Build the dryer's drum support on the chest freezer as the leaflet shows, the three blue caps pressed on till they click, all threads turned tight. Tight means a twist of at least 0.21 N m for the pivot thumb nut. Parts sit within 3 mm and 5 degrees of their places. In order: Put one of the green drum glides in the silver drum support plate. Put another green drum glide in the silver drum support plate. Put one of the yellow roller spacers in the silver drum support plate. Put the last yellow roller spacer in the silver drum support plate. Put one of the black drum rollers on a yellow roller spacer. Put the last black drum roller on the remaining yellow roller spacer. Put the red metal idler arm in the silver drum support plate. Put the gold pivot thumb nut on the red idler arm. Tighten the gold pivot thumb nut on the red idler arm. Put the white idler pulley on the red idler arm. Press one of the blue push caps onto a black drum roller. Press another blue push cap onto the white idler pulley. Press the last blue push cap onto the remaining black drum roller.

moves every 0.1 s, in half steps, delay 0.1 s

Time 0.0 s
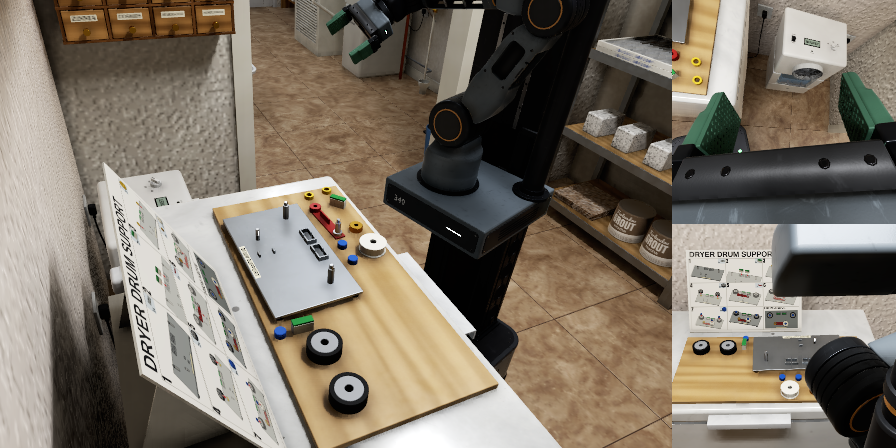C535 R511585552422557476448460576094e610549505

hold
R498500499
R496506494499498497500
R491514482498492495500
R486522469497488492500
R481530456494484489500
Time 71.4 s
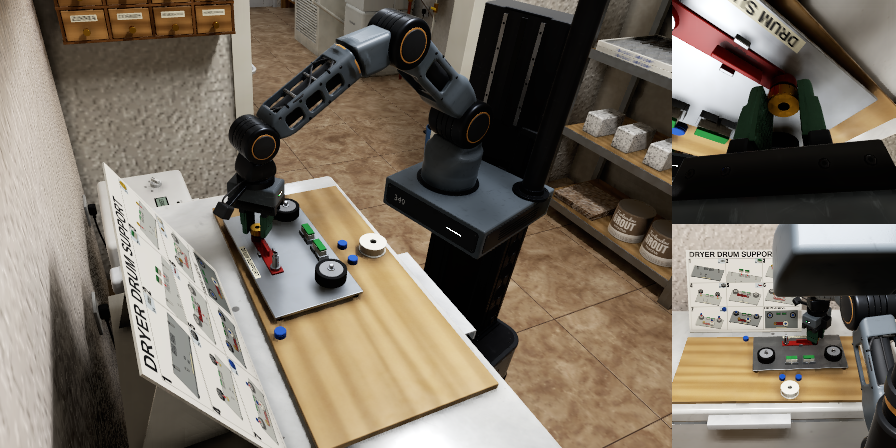C535 R471649454499600500408499539026e535566498

R499500497500566500500
hold
hold
hold
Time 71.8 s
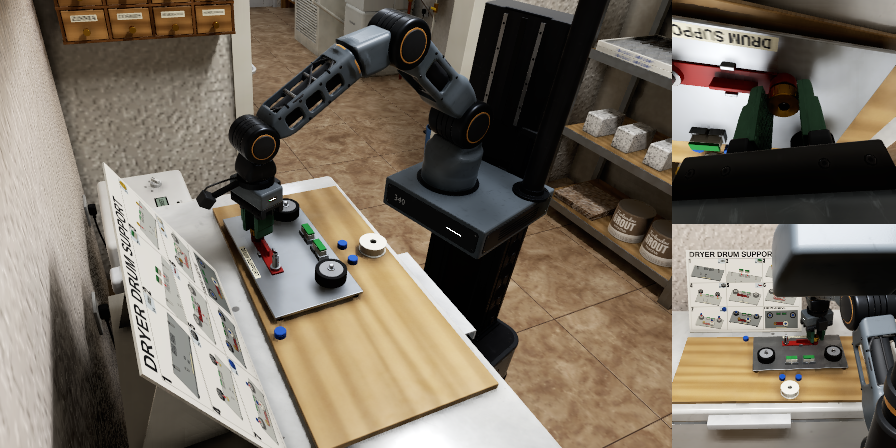C535 R471649454500600500430500572026e535566498

R499502497499500502510
R499502497499500502508
hold
hold
hold
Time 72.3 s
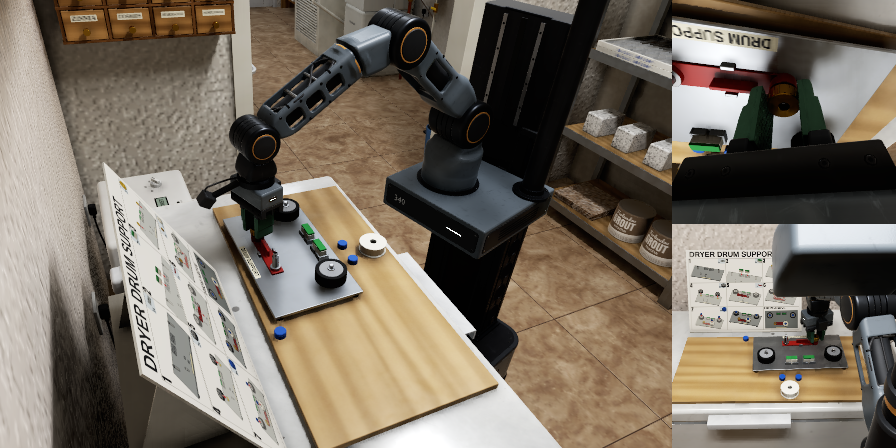C535 R471649454499600500431499572030e535566498

hold
R500498500500474500500
R500496500500430500500
R500496500500398500500
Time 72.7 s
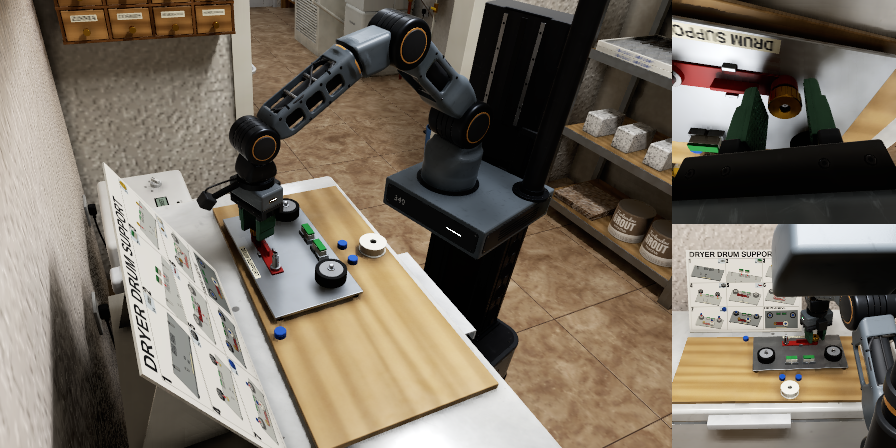C535 R471649454499600500425499567034e535566498

R500498500500386500500
R500500500500386500500
R500500500500386500500
R500500500500386500500
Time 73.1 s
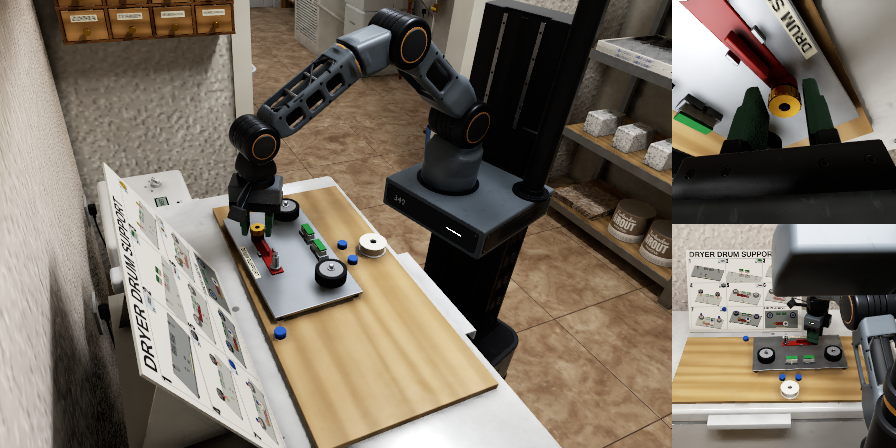C535 R471649454499600500400499493034e536565498

R500500500500386500500
R500500500500388500500
R500500500500386500500
R500500500500386500500
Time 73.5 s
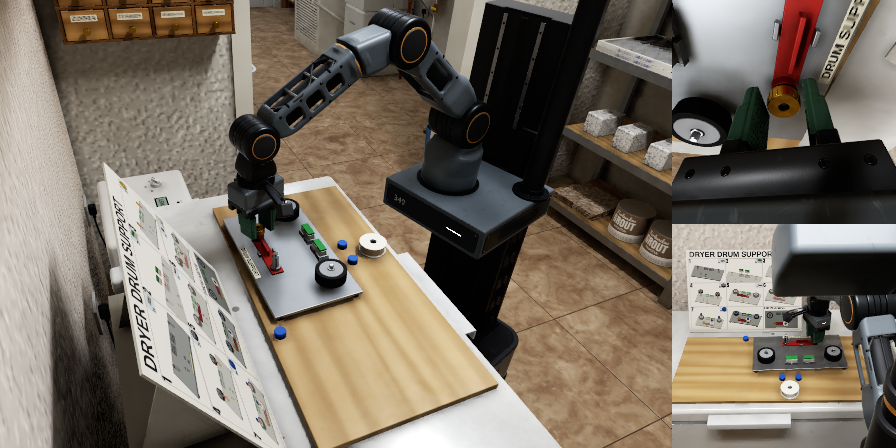C535 R471649454499600500439499421034e536565498

R500500500500386500500
R500500500500386500500
R500500500500386500500
R500500500502386501500
